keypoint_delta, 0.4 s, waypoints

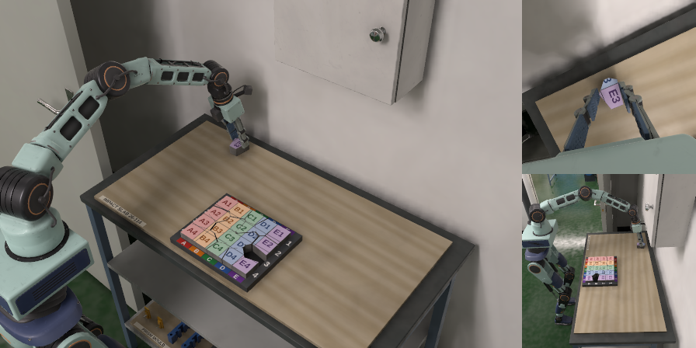R -111 1214 1603, 20 96 17, 65 1 -76, 45. Base. Camera 2094, -2 65 76, 100 3 0

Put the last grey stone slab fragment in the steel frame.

R500480500505500494495500506 B500500500
